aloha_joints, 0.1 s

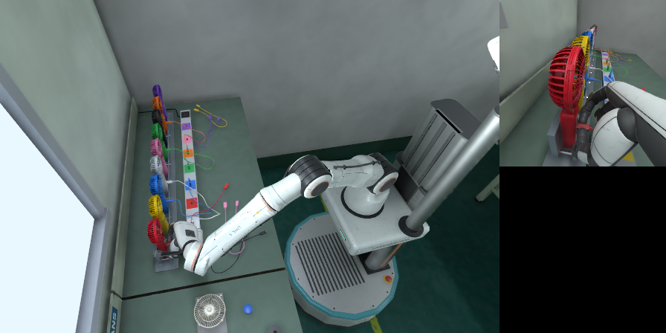R joints -12 56 67 145 -75 -5, 843 -22 59, 49 -14 -86, -21 -98 4, 0, tips 26 54 153, 31 80 157, 9 64 89, -14 61 79, -31 59 72. Torso joints 479. Base. Camera 664 539 1137, -15 -62 -77, -97 25 -1
[-0.216, 0.974, 1.163, 2.529, -1.301, -0.094, 0.00, 0.026, 0.054, 0.153, 0.031, 0.080, 0.157, 0.009, 0.064, 0.089, -0.014, 0.061, 0.079, -0.031, 0.059, 0.072, 0.479, 0.000, 0.000, 0.000]

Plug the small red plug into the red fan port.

[-0.216, 0.981, 1.147, 2.530, -1.303, -0.108, 0.00, 0.026, 0.064, 0.149, 0.028, 0.067, 0.149, 0.009, 0.064, 0.089, -0.015, 0.060, 0.079, -0.030, 0.059, 0.073, 0.479, 0.000, 0.000, 0.000]
